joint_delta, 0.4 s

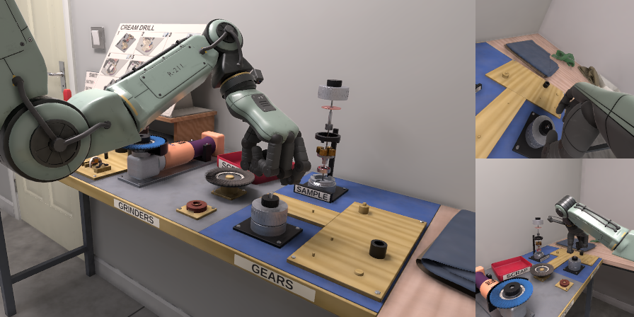R joints 10 14 103 -40 -112 76, 522 -200 91, 1 0 -100, -22 -98 0, 24, tips 22 26 129, 22 86 131, 8 52 89, -13 48 80. Torso joints 746. Base. Camera -44 -458 324, 83 48 -30, 51 -86 5

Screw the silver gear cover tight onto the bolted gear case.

R501461626510510336501t500500500i500500500m500500499r500500500 B500500500
